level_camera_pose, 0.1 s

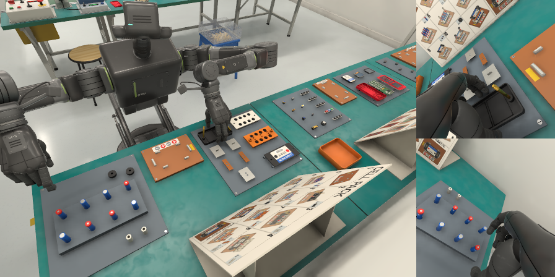R -363 491 294, 0 100 0, 51 0 -86, 42, tips 15 7 121, 16 84 117, 6 44 75, -10 41 66, -21 39 60. L 53 619 580, 0 100 0, -51 0 86, 69, tips 15 -5 124, 24 -89 125, 6 -89 125, -10 -41 66, -21 -39 59. Base. Camera 639, 4 75 66, 100 -5 0
R409623323500600500551500414042t500500500i500500500m500500500r500500500l500500500 L513655395500600500449500586069t500500500i500500500m500500500r500500500l500500500 B500500500

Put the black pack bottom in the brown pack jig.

R409623323500600500551500414027t501511486i501489490m500500501 L513656395500600500449500586069
